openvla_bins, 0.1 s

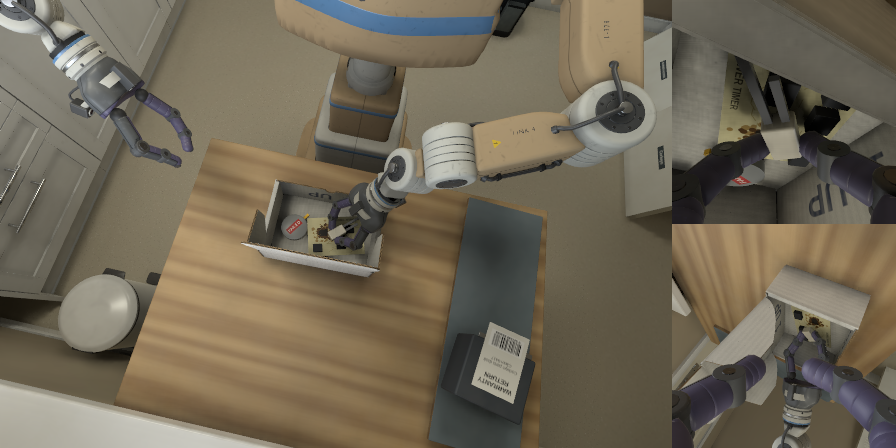R -250 -116 540, 53 63 56, 16 -73 67, 22, tips 0 -20 146, 0 19 146. L 1 17 708, -50 42 76, 38 89 -24, 16, tips 0 17 146, 0 -16 146. Base. Camera 1547, 5 -28 -96

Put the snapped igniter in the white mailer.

128 128 128 128 128 128 58 128 124 128 128 132 128 128 128 128 128 128 128 2 128 129 129 128 126 129 128 128 128
